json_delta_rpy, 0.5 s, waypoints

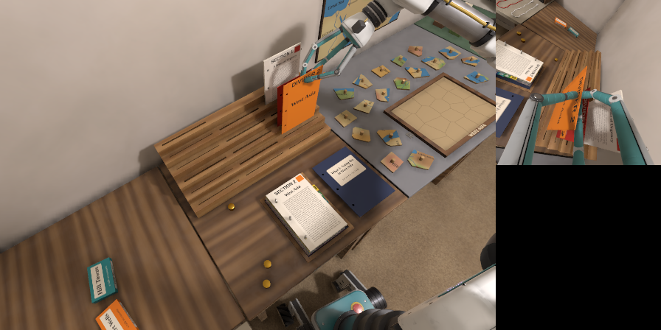R 654 -91 1068, 8 77 -63, 99 1 14, 0, tips 0 -7 198, 4 3 199, -3 3 199. Base. Camera 125 276 1607, 52 -15 -84, -41 -91 -9

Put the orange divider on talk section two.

{"arm": {"position": {"x": -148.9, "y": 100.4, "z": -24.8}, "rotation": {"roll": -0.3, "pitch": 1.1, "yaw": -0.2}, "grip": 0.15, "thumb": {"thumb_x": 0.0, "thumb_y": 19.0, "thumb_z": -6.9}, "index": {"index_x": -24.3, "index_y": -14.2, "index_z": -12.6}, "middle": {"middle_x": 25.1, "middle_y": -15.3, "middle_z": -13.5}}}
